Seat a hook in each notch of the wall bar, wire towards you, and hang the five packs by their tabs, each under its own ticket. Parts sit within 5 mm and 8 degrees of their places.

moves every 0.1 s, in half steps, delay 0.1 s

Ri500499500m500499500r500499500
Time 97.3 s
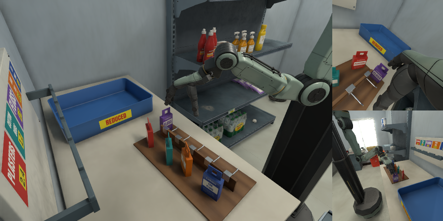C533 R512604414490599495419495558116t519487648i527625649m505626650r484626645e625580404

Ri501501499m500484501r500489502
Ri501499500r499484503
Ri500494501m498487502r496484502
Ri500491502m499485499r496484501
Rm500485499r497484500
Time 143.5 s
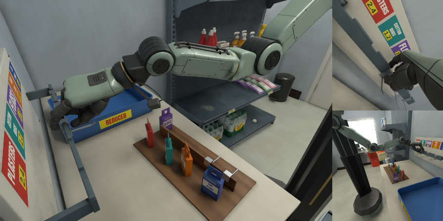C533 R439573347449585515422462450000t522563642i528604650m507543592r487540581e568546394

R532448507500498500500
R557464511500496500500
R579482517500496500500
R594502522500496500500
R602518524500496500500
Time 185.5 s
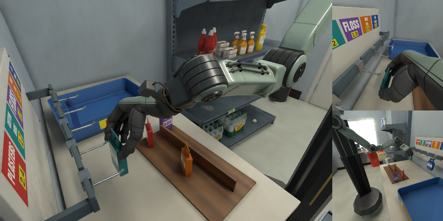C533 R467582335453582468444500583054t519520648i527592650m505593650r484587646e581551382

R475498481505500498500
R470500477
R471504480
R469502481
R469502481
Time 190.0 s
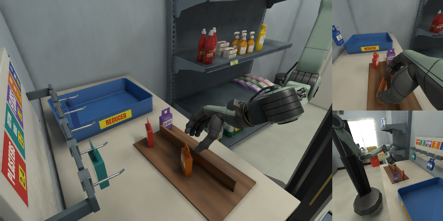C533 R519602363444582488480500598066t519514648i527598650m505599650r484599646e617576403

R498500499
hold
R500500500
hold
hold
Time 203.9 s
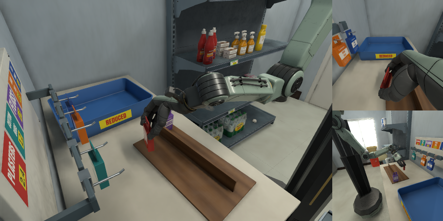C533 R481600372447582481465499594053t519520649i527592650m505592650r484586646e598570402

R508466401500486500500
R507466399498486499500
R507466399498486499500
R509466400500486500500
R508466401500488500500
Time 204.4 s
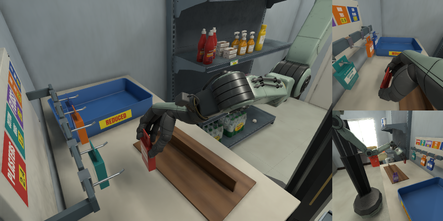C533 R484591347449582475455499589053t519520649i527592650m505592650r484586646e594564390

R505466400498488499500
R498468400498486499500
R487476415498488499500
R471486442498492499500
R471494469
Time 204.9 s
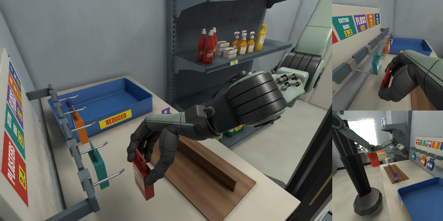C533 R483583318453582469444500583053t519520649i527592650m505592650r484586646e589553375

R484498490
hold
hold
hold
R490498492501498503500
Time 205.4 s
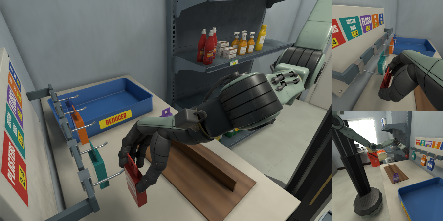C533 R480582315453582468443500582053t519520649i527592650m505592650r484586646e586548372

R477496486
R470498481
R469500479
R469502479
R469500479
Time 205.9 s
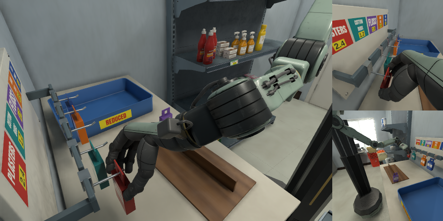C533 R473582311453582468443499582053t519520649i527592650m505592650r484586646e581541368

R479504487
R489508494
hold
hold
hold
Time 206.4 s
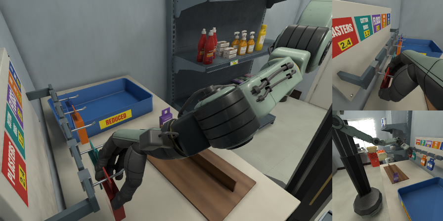C533 R469584308453582468443499582053t519520649i527592650m505592650r484586646e577533365

hold
Rt501508499i500495500m501497500
Rt500503500i500498500m500499500
Rt500499500i500501500m500501500
Rr500501500
Rt500499500i500501500m500501500r500502500
Rt500499500i500501500m500501500
Rt500497500i500503500m500503500r500504500
Rt500494500i500505500m500505500r500507500
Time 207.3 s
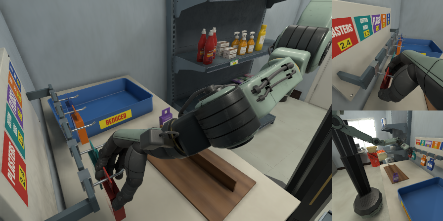C533 R469584308453582468443499582058t519518649i528594650m505594650r484588646e577533365

Rt500496500r500510500
Rm500502500
R504500501t501500500
R517500512
R534498524
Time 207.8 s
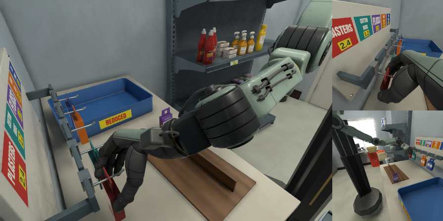C533 R469584308453582468443499582067t519513649i528598650m505598650r484598646e577534365

R542496531499498502500t500501500
R544496538499496502500
R546498545502494501500
R542500550502492501500
R530506561502482501500
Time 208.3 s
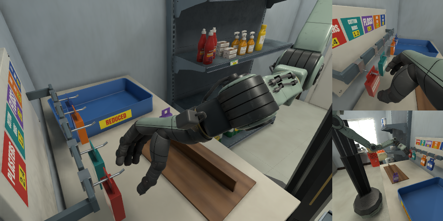C533 R480583317453582467440498580066t520514649i528598650m505598650r484599646e588551375

R519508574502474501500
R511508584502468501500
R506510589502464501500
R502512587502464501500
R502512585501464503500
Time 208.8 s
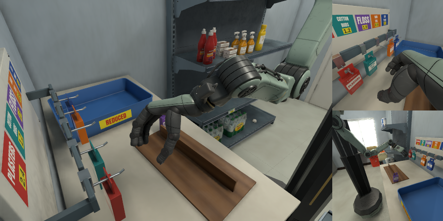C533 R486585337462582458422497563066t520514649i528599650m505598650r484599646e598568396

R502510585501464503500
R502510585502464501500
R502510585502462501500
R502512585500462500500
R502512585501464498500
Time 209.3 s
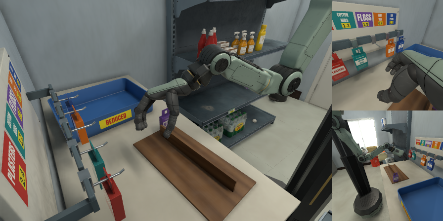C533 R487588358477583449406495535066t520514649i528599650m505598650r484599646e605574413

R502512585503464499500
R501512585500464500500
R501510585500462500500
R501510583501462498500
R501512583501464498500
